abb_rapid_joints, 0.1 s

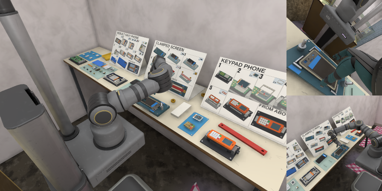R joints 26 79 75 79 -47 101 -127, 422 120 62, 0 0 -100, -100 6 0, 77, tips 13 -6 105, 20 82 107, 5 86 105. Torso joints 565. Base. Camera -142 -497 680, 52 62 -59, 72 -69 -9
MoveAbsJ [26.5,79.3,75.2,78.8,-47.0,100.8,-127.4], vmax, fine, tool0;
g_MoveTo 77.0;
Set_thumb [12.8,-5.9,104.6];
Set_index [19.7,81.9,106.5];
Set_middle [5.3,85.5,105.4];
Set_torso [565.3];
Set_base [0.0,0.0,0.0];

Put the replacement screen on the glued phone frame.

MoveAbsJ [27.7,78.0,78.8,77.0,-41.0,95.6,-111.0], vmax, fine, tool0;
g_MoveTo 77.4;
Set_thumb [12.7,-6.3,105.1];
Set_index [20.0,85.7,105.4];
Set_middle [5.3,85.3,105.4];
Set_torso [566.8];
Set_base [0.0,-0.2,0.0];
